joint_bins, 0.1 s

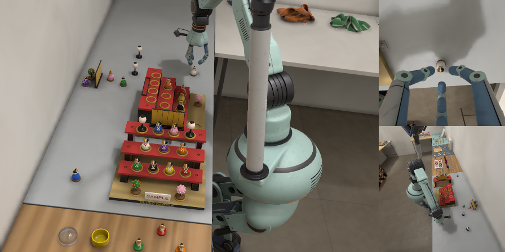R joints 33 30 96 9 46 56, 412 -285 813, -1 1 -100, -9 -100 -1, 33, tips 0 -25 146, 21 12 146, -21 12 147. Torso joints 171. Base. Camera -382 1190 1808, 36 -69 -63, -83 -54 11

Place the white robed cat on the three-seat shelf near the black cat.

128 128 128 128 127 128 62 128 128 128 128 128 128 128 128 128 128 128 128 128
